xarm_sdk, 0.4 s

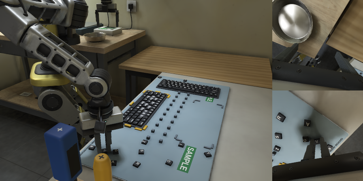R 70 -550 21, 0 0 -100, -100 -4 0, 16. L 279 316 236, 0 0 -100, 87 -50 0, 110. Base. Camera -3 -1070 452, 29 86 -43, 95 -32 0
right.set_servo_cartesian([70.2, -550.0, 21.2, 180.0, 0.0, -87.9])
right.set_gripper_position(120)
left.set_servo_cartesian([278.6, 316.1, 235.7, -179.8, 0.0, 60.3])
left.set_gripper_position(850)
base.move(0.0, 0.0, 0.0)

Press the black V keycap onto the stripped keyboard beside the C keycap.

right.set_servo_cartesian([98.9, -517.0, 41.3, 180.1, -0.1, -82.2])
right.set_gripper_position(114)
left.set_servo_cartesian([278.6, 316.0, 235.8, -179.9, 0.0, 60.3])
